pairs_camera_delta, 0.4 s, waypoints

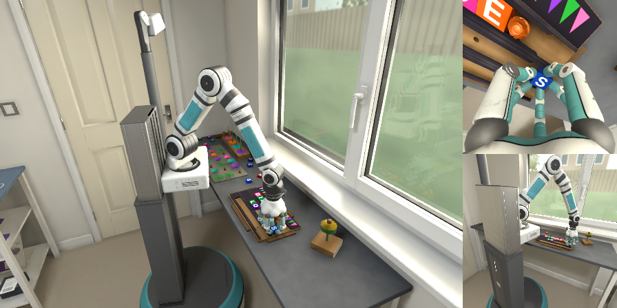R 173 306 1077, 7 91 40, 1 40 -92, 28, tips 0 -22 146, 23 -8 146, 14 20 146, -12 17 146, -21 -8 146. Base. Camera 776, -6 -90 -42

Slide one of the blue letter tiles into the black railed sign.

position x=+0 y=-1 z=+2 grip=+4 thumb thumb_x=+0 thumb_y=-2 thumb_z=+0 index index_x=+1 index_y=+0 index_z=+0 middle middle_x=+1 middle_y=+2 middle_z=+0 ring ring_x=-1 ring_y=+1 ring_z=+0 little little_x=-2 little_y=-1 little_z=+0 | base forward=+0 left=+0 turn_left=+0.0
